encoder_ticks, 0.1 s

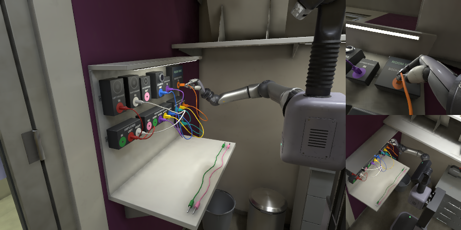R joints 103 69 57 70 73 -64 -129, 607 -353 349, 77 64 3, 11 -18 98, 0, tips 10 34 105, 15 39 104, 5 38 53, -8 36 47. Torso joints 799. Base. Camera 168 723 534, 42 -86 -30, -90 -43 -4
3217,2838,2694,2842,2881,1322,580,0,10,34,105,15,39,104,5,38,53,-8,36,47,799,0,0,2048

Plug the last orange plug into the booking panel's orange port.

3211,2823,2696,2824,2889,1320,582,1,15,55,98,17,24,97,5,38,53,-8,36,47,799,0,0,2048
